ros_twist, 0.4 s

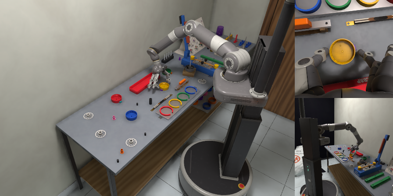R 512 -289 838, -37 34 -87, 66 75 2, 89, tips 0 -58 176, 30 125 157, 0 54 178, -30 125 157. Base. Camera 355 1282 1949, 14 -77 -62, -98 -18 0

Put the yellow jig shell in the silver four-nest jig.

twist: {linear: {x: 0.000, y: -0.001, z: -0.005}, angular: {x: 0.00, y: 0.00, z: 0.00}}
gripper: {position: 0.076}
thumb: {thumb_x: 0.000, thumb_y: 0.015, thumb_z: 0.000}
index: {index_x: 0.000, index_y: 0.000, index_z: 0.000}
middle: {middle_x: 0.000, middle_y: -0.015, middle_z: 0.000}
ring: {ring_x: 0.000, ring_y: 0.000, ring_z: 0.000}
cmd_vel: {linear: {x: 0.000, y: 0.000}, angular: {z: 0.000}}
